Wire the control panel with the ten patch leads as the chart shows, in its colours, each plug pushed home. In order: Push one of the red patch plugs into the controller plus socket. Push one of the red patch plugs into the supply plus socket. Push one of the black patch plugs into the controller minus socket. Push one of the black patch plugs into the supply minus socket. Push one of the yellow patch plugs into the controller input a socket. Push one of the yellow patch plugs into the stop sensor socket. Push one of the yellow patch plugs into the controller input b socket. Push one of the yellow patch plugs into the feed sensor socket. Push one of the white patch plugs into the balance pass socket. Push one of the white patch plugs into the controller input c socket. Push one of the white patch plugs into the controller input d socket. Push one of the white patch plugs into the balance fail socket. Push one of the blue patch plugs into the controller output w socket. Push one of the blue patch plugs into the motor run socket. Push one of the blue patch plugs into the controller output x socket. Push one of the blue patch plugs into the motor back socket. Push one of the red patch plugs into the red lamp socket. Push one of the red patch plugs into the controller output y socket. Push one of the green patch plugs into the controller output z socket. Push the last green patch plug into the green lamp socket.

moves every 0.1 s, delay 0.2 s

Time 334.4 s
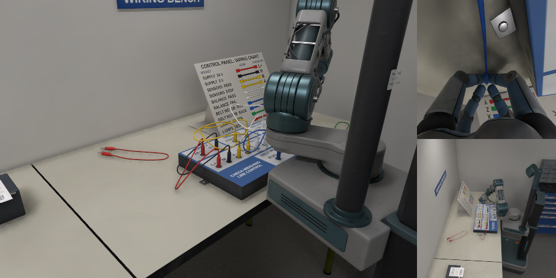C524 R584618559490586549418464545007t500485657i514500657m500511655r489500655e574508483

hold
hold
R500499500
R500495500
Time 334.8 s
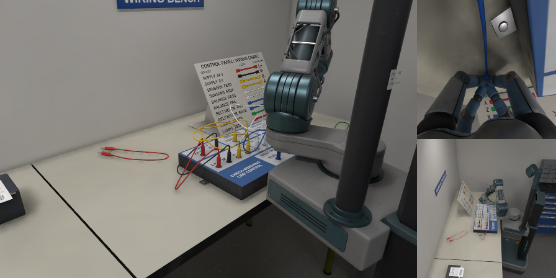C524 R584618559490586549418464545002t500487656i513500656m500508654r492500654e574508483

R500489500t500523485i466500474m500470476r529500477
R500485500t500518489i472500481m500477483r523500484
R500483500t500513493i480500488m500484490r515500491
R500484500t500511495i483500490m500487492r513500493
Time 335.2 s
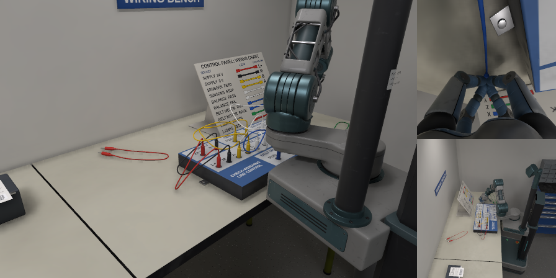C524 R584615559490586549418464545003t500487656i513500656m500509654r491500654e573506481

R500490500
hold
hold
hold
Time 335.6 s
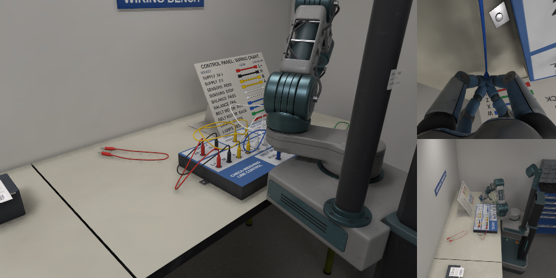C524 R584610559490586549418464545003t500487656i513500656m500509655r491500654e572504479

hold
hold
R500486497
R501471494499501501500
R501457492497503505500t500512493i480500488m500484490r516500490
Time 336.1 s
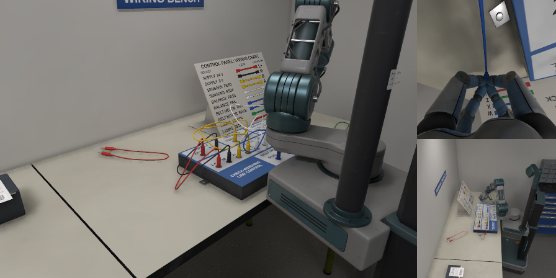C524 R584608559490587549418464545003t500487656i513500656m500509655r491500655e571503478

R501450492494506508500t500515491i476500485m500480487r520500487
R502446491492507510500t500518489i473500482m500476484r523500484
R500446490491507511500t500520487i469500478m500473480r527500480
R498448489491508511500t500523485i466500474m500470476r530500477
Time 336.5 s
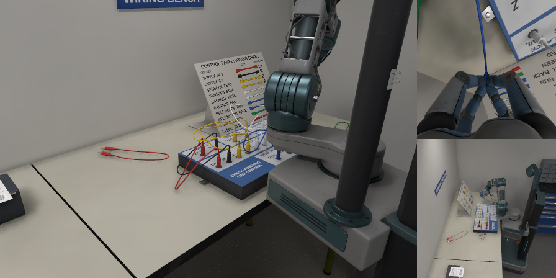C524 R584588555485588544426460554003t500487656i513500656m500509654r491500654e568496469

R495450488490508512500t500525483i463500470m500467473r532500473
R490452485489509512500r532500473
R487455482488509512500
R482459479488509512500
